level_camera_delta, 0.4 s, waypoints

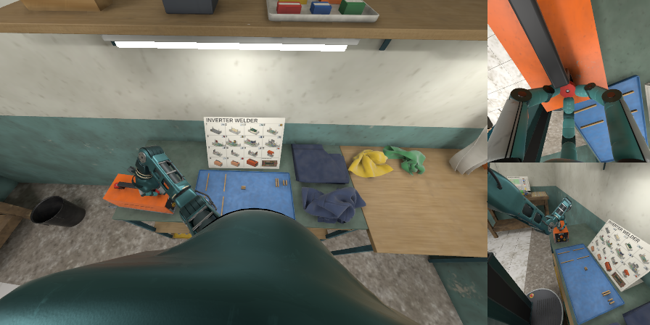R -381 697 289, 0 100 0, 85 0 52, 17, tips 0 -23 151, 17 10 150, -7 4 147. Base. Camera 844, 0 84 54, 100 0 0

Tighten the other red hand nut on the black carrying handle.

R500499502500484500504t500498500i502502501m498501501 B500500500
